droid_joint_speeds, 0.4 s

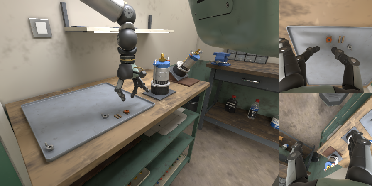R joints 141 36 -124 121 -69 33 79, 449 -183 362, 0 0 -100, 0 100 0, 126, tips 0 -75 145, 23 74 147, 0 74 147, -23 74 147. L joints 97 51 -123 122 -64 -10 108, 404 256 84, 0 0 -100, -66 75 0, 31, tips 0 25 145, 23 -98 133, 0 -23 146, -23 -102 129. Torso joints 835. Base. Camera -153 219 343, 92 -2 -40, -2 -100 2

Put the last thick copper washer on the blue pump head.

[0.00, 0.00, 0.00, 0.00, 0.00, 0.00, 0.00, 0.00, 0.000, 0.000, 0.000, 0.000, 0.000, 0.000, 0.000, 0.000, 0.000, 0.000, 0.000, 0.000, -0.16, 0.03, -0.04, -0.08, 0.12, -0.13, -0.03, 0.76, 0.000, 0.000, 0.000, 0.000, 0.000, 0.000, 0.000, 0.000, 0.000, 0.000, 0.000, 0.000, 0.000, 0.000, 0.000, 0.000]
